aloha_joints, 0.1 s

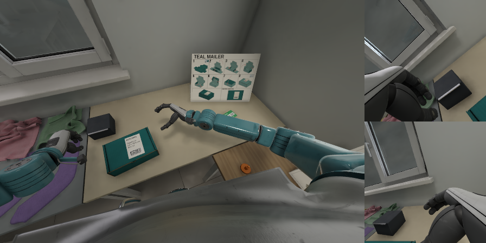R joints 36 34 -64 97 44 -10 64, 469 13 170, -3 88 -47, 98 12 17, 84, tips 15 -3 124, 22 97 125, 4 96 125. L joints 28 80 -60 137 -2 -68 95, 405 348 186, 30 8 -95, -92 -25 -31, 18, tips 16 -31 124, 21 -64 125, 4 -63 125. Torso joints 378. Base. Head -13 56. Camera 115 -16 643, 55 -12 -83, -22 -98 0
[0.486, 1.394, -1.044, 2.389, -0.034, -1.187, 1.661, 0.18, 0.016, -0.031, 0.124, 0.021, -0.064, 0.125, 0.004, -0.063, 0.125, 0.637, 0.598, -1.111, 1.696, 0.765, -0.177, 1.115, 0.88, 0.015, -0.003, 0.124, 0.022, 0.097, 0.125, 0.004, 0.096, 0.125, 0.378, 0.000, 0.000, 0.000, -0.220, 0.971]

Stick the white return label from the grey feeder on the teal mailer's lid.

done
